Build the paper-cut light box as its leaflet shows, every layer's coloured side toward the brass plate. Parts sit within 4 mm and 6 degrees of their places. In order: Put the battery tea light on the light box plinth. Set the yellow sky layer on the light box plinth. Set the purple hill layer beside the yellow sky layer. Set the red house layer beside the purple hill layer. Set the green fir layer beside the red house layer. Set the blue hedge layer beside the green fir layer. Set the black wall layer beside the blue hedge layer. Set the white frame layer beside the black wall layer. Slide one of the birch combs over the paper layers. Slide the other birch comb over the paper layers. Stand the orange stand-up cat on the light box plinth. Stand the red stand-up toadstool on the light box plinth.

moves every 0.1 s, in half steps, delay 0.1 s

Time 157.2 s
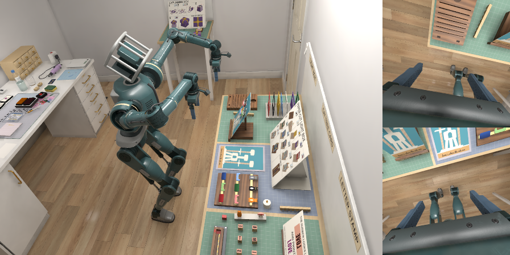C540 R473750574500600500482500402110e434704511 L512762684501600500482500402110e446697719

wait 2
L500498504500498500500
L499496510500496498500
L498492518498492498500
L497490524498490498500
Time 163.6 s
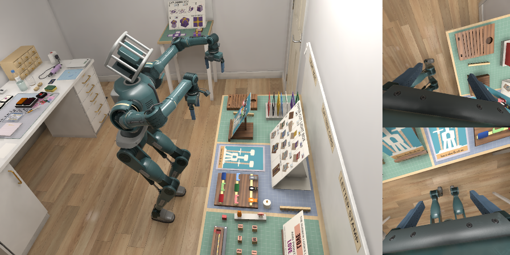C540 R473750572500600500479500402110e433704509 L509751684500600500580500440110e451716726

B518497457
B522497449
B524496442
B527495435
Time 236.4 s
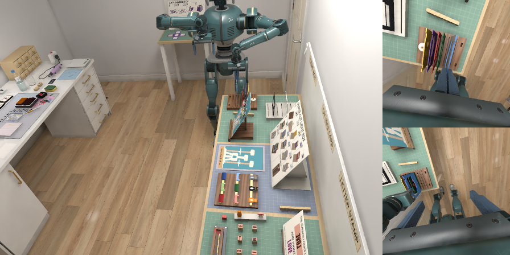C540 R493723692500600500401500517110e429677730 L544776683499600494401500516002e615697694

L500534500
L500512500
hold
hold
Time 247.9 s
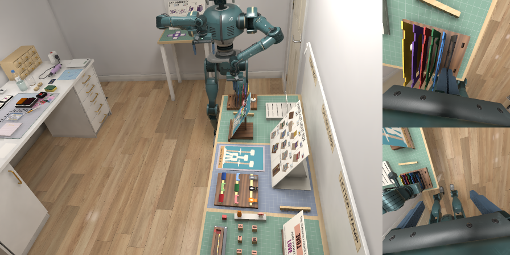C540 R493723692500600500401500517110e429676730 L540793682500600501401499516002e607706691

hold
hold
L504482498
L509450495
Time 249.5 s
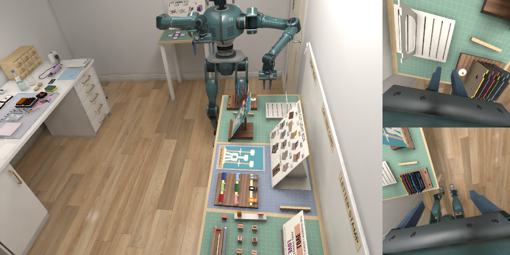C540 R493723692500600500401500517110e429677730 L593782655499600501401499516025e638702708

L600504448e511506511
L600506448e504506504
L585510457
L560520470
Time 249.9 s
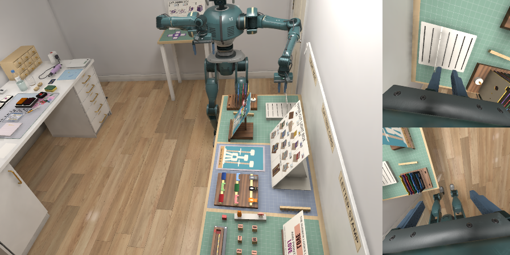C540 R493723692500600500401500517110e429677730 L615783644499600501401499516025e641704710

L532522483
L513512491
hold
hold
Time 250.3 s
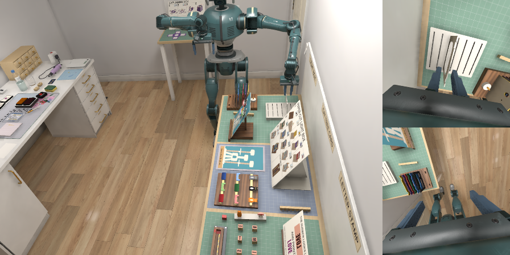C540 R493723692500600500401500517110e429677730 L621786641500600501401500516025e640706709

hold
hold
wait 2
L502514500498500500500
L502528502
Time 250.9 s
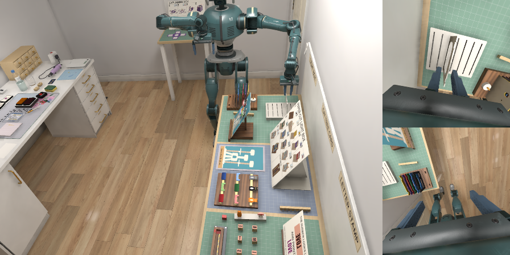C540 R493723692500600500401500517110e429677730 L621786641500600500401500516025e640706709

L502532502
L500526500
L498516500
hold
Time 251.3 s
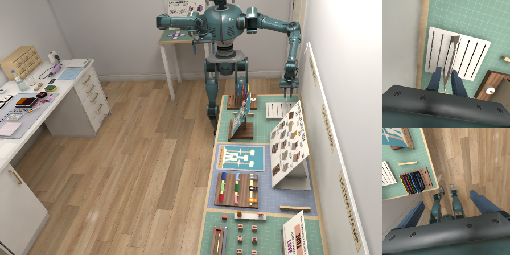C540 R493723692500600500401500517110e429677730 L621792641500600499401500516025e639709709

hold
L500498500500500500495
hold
L500500500500500500495
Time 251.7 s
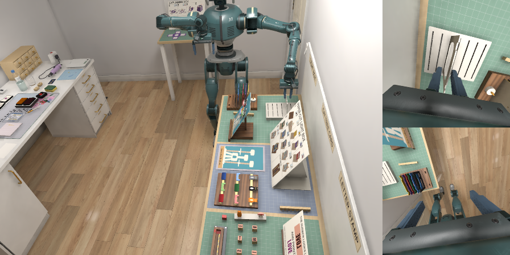C540 R493723692500600500401500517110e429677730 L621793641500600499401500516020e639709708

hold
L500500500500500500495
hold
L500500500500500500497
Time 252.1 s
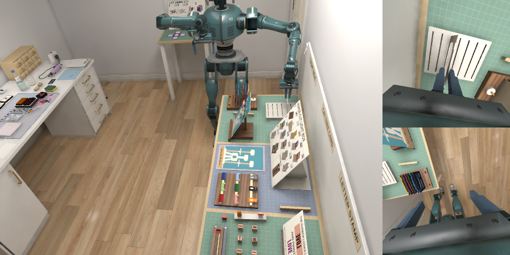C540 R493723692500600500401500517110e429677730 L621793641500600499401500516009e639709708

hold
L500500500500500500497
hold
hold
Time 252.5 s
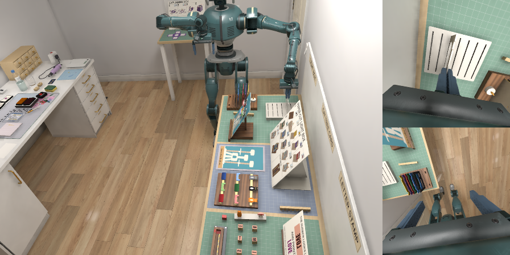C540 R493723692500600500401500517110e429677730 L621793641500600499401500516002e639709708

L500500500500500500504
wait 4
L500474500
L498448502
L479432510
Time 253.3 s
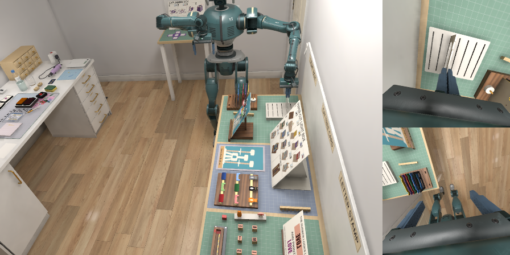C540 R493723692500600500401500517110e429677730 L621789641500600499401500516001e639708709

L457430522e512464515
L432440533498500500500e509466511
L415454543e507474511
L408464549e500478504
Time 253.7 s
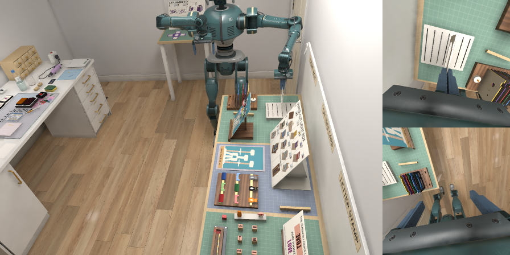C540 R493723692500600500401500517110e429676730 L610776647500600498401500516001e642702712

L409464547500500502500
L407464546
L407462546498500502500
L407464546
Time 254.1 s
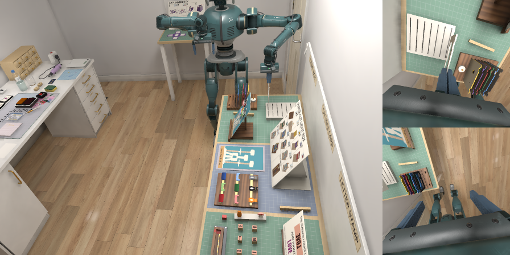C540 R493723692500600500401500517110e429677730 L590768657500600497401500516001e641698712

L409464547e472474479
L409464547500500500500e463468474
L407462546498500500500e455470471
L407464546e451472471
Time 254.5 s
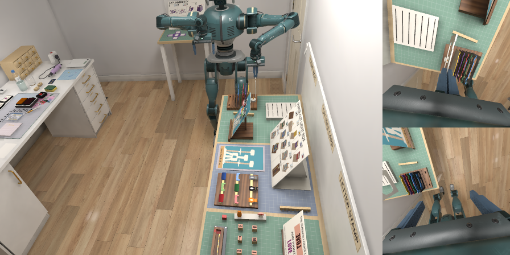C540 R493723692500600500401500517110e429676730 L570760667500600496401500516001e635692707

L409464547e447470472
L409464547500500502500e440468474
L409472547498500502500
L409496545
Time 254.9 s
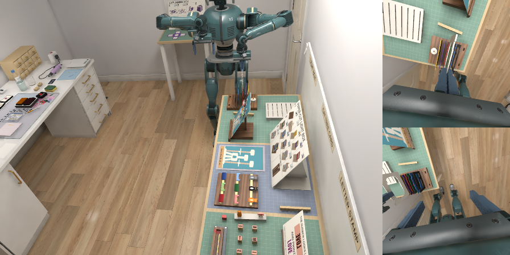C540 R493723692500600500401500517110e429677730 L550752677499600495401500516001e623686701

L419530542
L445568528
L472594513e464538476
L492606503e476542481
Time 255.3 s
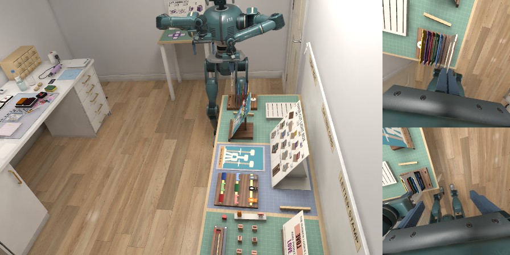C540 R493723692500600500401500517110e429677730 L535761685499600495401500516001e609686695

L500604500
L500588500
L500566500
L500534500
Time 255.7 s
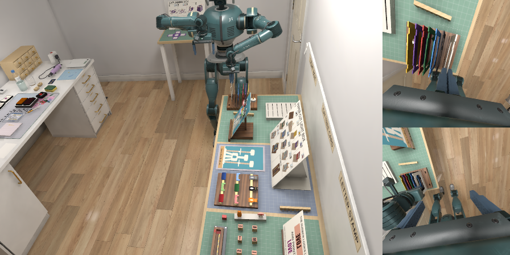C540 R493723692500600500401500517110e429677730 L535782685499600495401500516001e604696691

L502510500498500500500
L500500500
hold
hold
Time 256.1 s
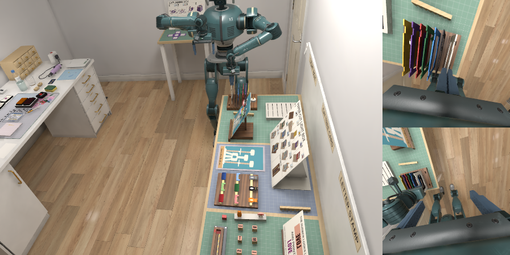C540 R493723692500600500401500517110e429677730 L535785685499600494401500516001e603699690

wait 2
L504508496
L509518493
L507520495
L502516498
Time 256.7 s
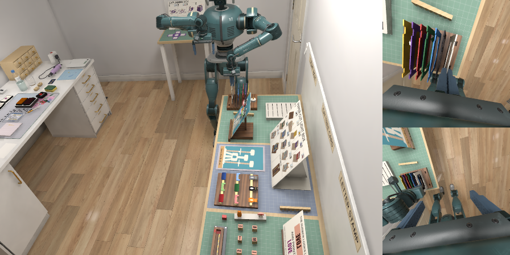C540 R493723692500600500401500517110e429677730 L536786684499600494401500516001e604700690

L500512500
L500512502
L500508504
L501506506
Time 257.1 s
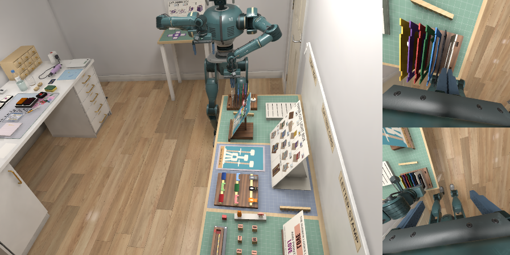C540 R493723692500600500401500517110e429677730 L536789684499600494401500516001e603701690

L501508506
L502514502502500500500
L499518494510500499500
L495518487516500498500
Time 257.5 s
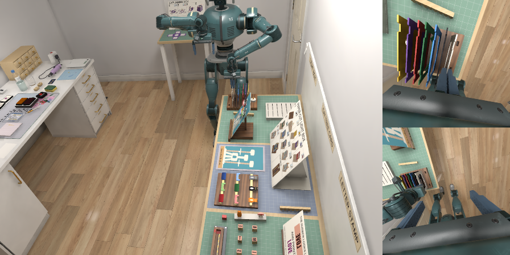C540 R493723692500600500401500517110e429677730 L536791685499600493401500516002e603703690

L497514490
hold
hold
L502508500500500500500
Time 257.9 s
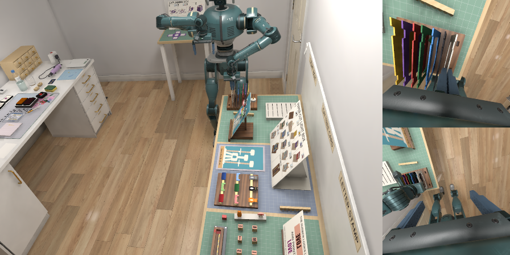C540 R493723692500600500401500517110e429677730 L536793683500600501401500516002e602705690

hold
L500508500500500500510
L500508500500500500507
L500504498
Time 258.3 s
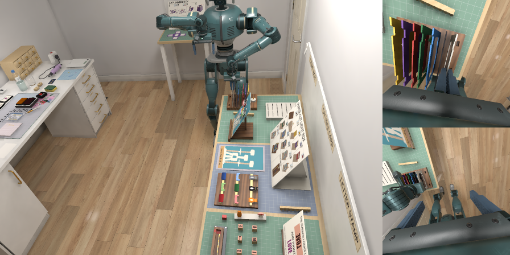C540 R493723692500600500401500517110e429677730 L536793683500600501401500516008e602705690

hold
L500494500
L502468496500496500500e504476502
L503444488500490500523e510460505
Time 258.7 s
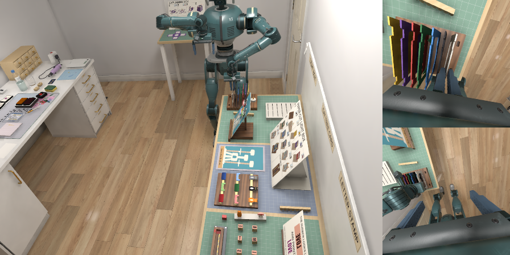C540 R493723692500600500401500517110e429677730 L536794683500600501401500516007e602705690

L506448479500480500500e512470505
L507466471500468500500
L510482463500464500500
L510492463500462500500
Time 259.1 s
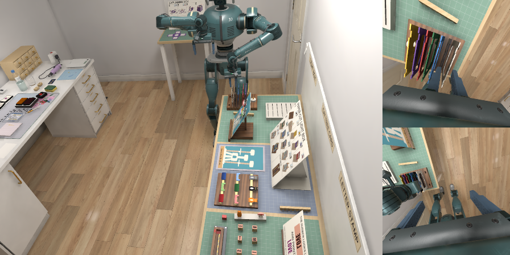C540 R493723692500600500401500517110e429676730 L537784679500600501400500502029e604699691

L510498465500462500500
L508500465498462500500
L508504465498464498500
L510506465500464498500
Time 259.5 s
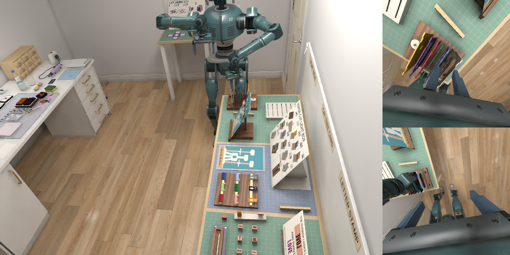C540 R493723692500600500401500517110e429676730 L539783671500600501404500474030e605700691

L510506465500462500500e498500500
L510506465498462500500
L510506465498464500500
L510508465500464500500
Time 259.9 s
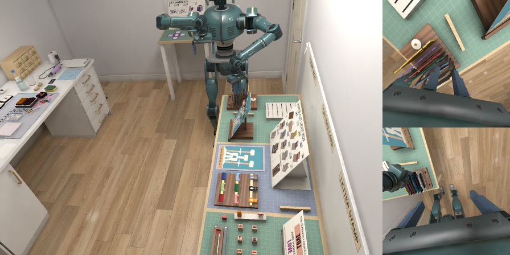C540 R493723692500600500401500517110e429677730 L541784663500600500415500448030e604700690

L510510463500462500500
L510510463500462500500
L510512465500464500500
L510518465498464500500
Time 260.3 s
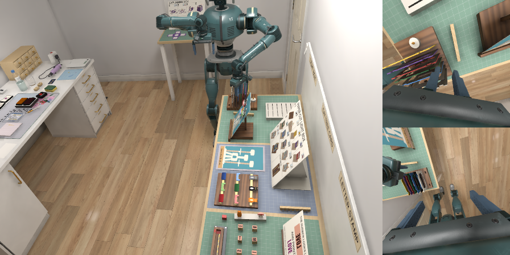C540 R493723692500600500401500517110e429677730 L543786655500600501432500426030e603703690

L508526465498462500500e482510496
L508532465500462500500e480516496
L510550467500466500500
L509566471498468500500
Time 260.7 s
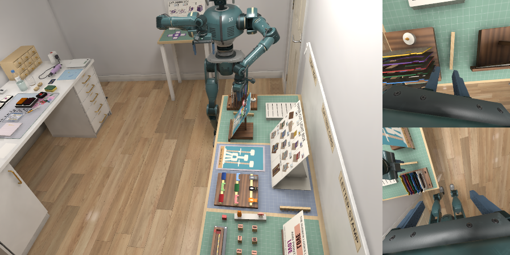C540 R493723692500600500401500517110e429677730 L545791648500600500455500410030e600706689

L506570481498478500500
L501558490
L500534498500498500500
L500512500
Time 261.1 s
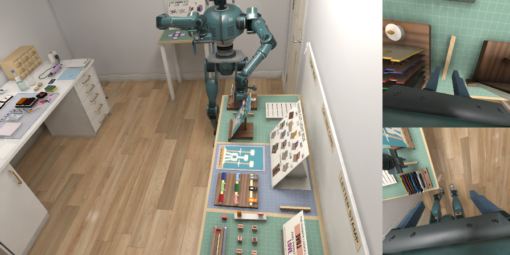C540 R493723692500600500401500517110e429676730 L546805643500600500470500404030e595716689

hold
hold
hold
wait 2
L502516498
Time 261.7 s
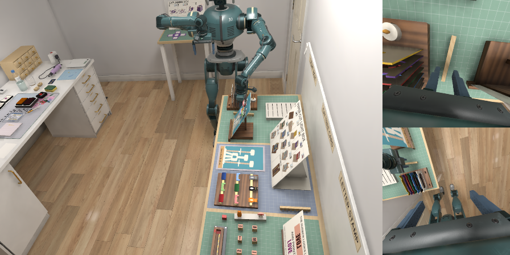C540 R493723692500600500401500517110e429676730 L546806643500600500471500404030e595717689

L502534496
L502540498
L502536498
L502530498
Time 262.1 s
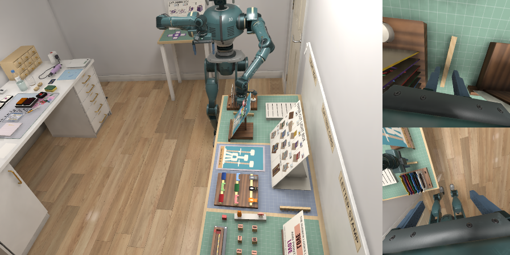C540 R493723692500600500401500517110e429676730 L547813643500600500471500404030e593721689

L500526500
L500514500
hold
hold
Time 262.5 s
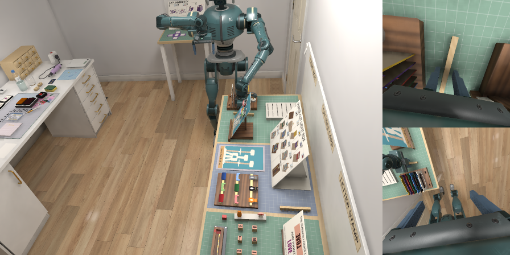C540 R493723692500600500401500517110e429676730 L547817643500600500471500404030e592725690

hold
L500500500500500500493
hold
hold
L500500500500500500493
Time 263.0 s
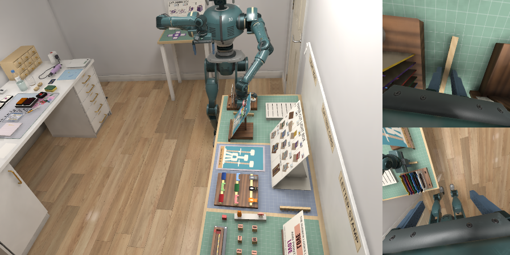C540 R493723692500600500401500517110e429676730 L547817643500600500471500404023e592725690

hold
L500500500500500500494
hold
L500500500500500500496
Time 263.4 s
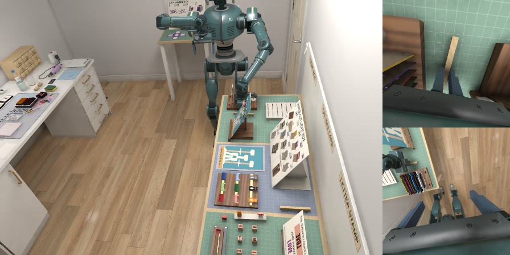C540 R493723692500600500401500517110e429676730 L547817643500600500471500404012e592725690

hold
L500500500500500500496
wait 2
L500478500e506478497
L500456500e511462493
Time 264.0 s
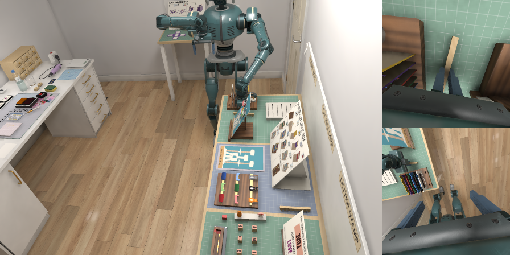C540 R493723692500600500401500517110e429676730 L547817643500600500471500404011e592725690

L500434498
L500422502
L499410510500498500500
L497406524500496500500
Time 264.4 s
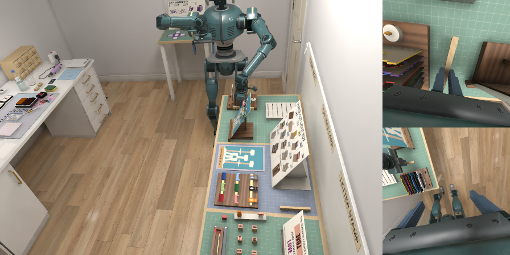C540 R493723692500600500401500517110e429677730 L547802643500600500471500404011e596715689

L495414544500492500500e534434506
L493426564502490498500
L492440578502488498500
L491454580500486500500
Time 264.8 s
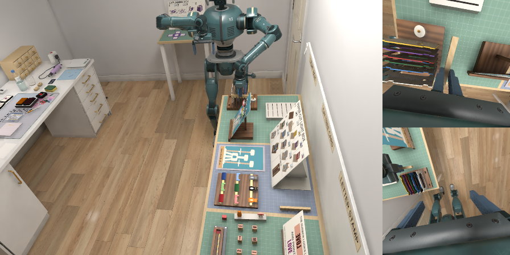C540 R493723692500600500401500517110e429677730 L546784654500600500477500403011e604702690

L493480562500490500500
L494504538502494500500
L496512518
hold
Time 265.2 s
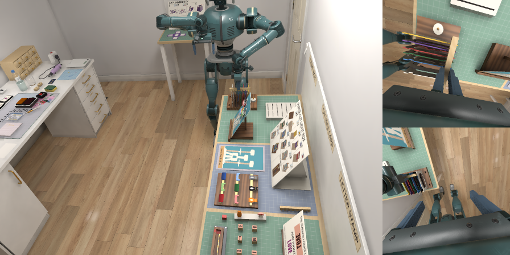C540 R493723692500600500401500517110e429677730 L544781665500600500483500401011e608697692

L500502500
hold
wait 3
L502512498
L502526496498498500500
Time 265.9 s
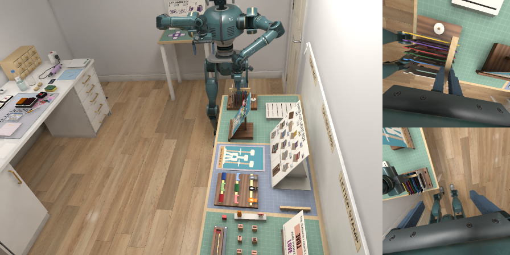C540 R493723692500600500401500517110e429677730 L544781665500600500483500401011e608697692

L502528498e494506497
L500522500
L498518500
L500518500
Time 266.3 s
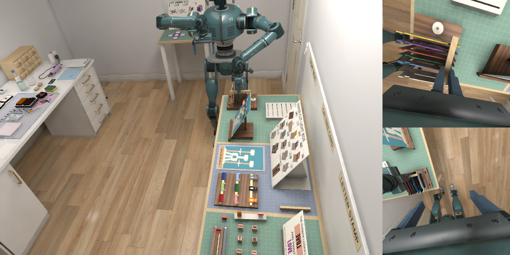C540 R493723692500600500401500517110e429676730 L545786665500600499484499401011e607699691

L498514500
L498512500
hold
hold
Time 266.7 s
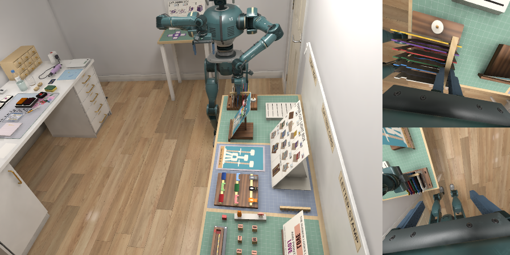C540 R493723692500600500401500517110e429677730 L544790665500600499484499401011e606701691

L500504500
hold
L500504500500500500513
hold
hold
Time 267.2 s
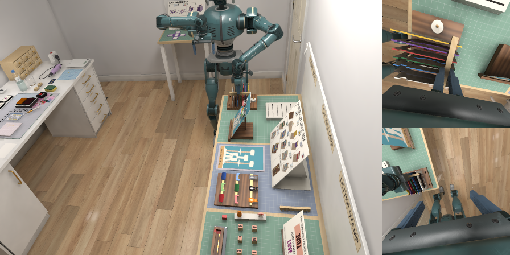C540 R493723692500600500401500517110e429677730 L544790665500600499484499401011e606701691

hold
L504500504
L512478501502502498500
L525454497500506498506
